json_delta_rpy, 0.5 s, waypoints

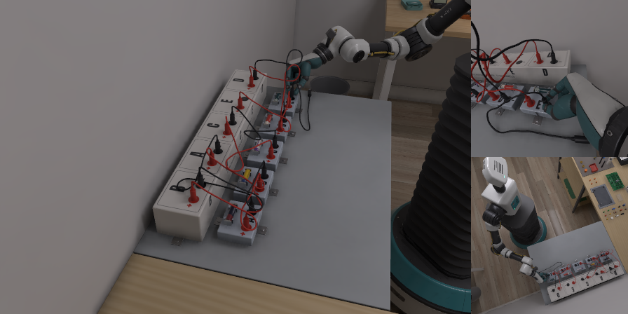R 553 -371 872, 53 50 -69, 70 -71 3, 0, tips 16 36 124, 17 57 127, 7 45 63, -10 43 56, -22 42 51. Base. Camera 1235 640 1576, -33 -70 -63, -90 44 -2

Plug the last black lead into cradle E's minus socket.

{"arm": {"position": {"x": 0.4, "y": -0.8, "z": -2.7}, "rotation": {"roll": -0.1, "pitch": 0.2, "yaw": 2.5}, "thumb": {"thumb_x": 2.3, "thumb_y": 26.9, "thumb_z": -11.9}, "index": {"index_x": 3.9, "index_y": -27.9, "index_z": -12.8}, "middle": {"middle_x": 0.0, "middle_y": -0.8, "middle_z": 0.3}, "ring": {"ring_x": -0.5, "ring_y": -0.4, "ring_z": -0.4}, "little": {"little_x": 0.7, "little_y": -0.8, "little_z": 0.8}}}
